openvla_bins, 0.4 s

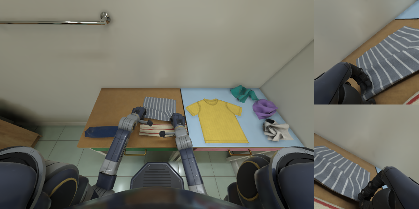R 104 102 714, -10 15 98, 12 -98 16, 0, tips 15 35 125, 24 45 124, 7 48 125, -10 43 56, -22 42 51. L -95 84 738, 9 42 90, -12 90 -41, 25, tips 15 -27 124, 23 -67 125, 7 -67 126, -10 -41 66, -22 -39 60. Base. Head 0 54. Camera 1448, 0 -58 -81

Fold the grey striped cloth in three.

128 128 128 128 128 128 1 128 128 128 128 128 128 128 128 128 128 128 128 128 128 128 128 128 128 128 128 128 36 128 122 127 128 133 128 128 135 127 128 128 128 128 128 128 128 128 128 128 128
